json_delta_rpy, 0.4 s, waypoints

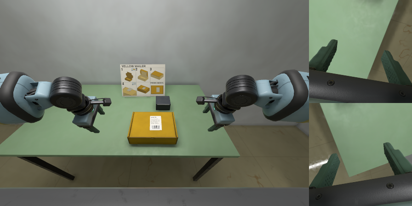R 412 -248 1064, 27 0 -96, 96 0 27, 80. L 407 255 1058, 25 1 -97, -97 0 -25, 80. Base. Head 0 42. Camera 111 0 1439, 74 0 -67, 0 -100 0

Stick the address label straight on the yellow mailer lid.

{"done": true}
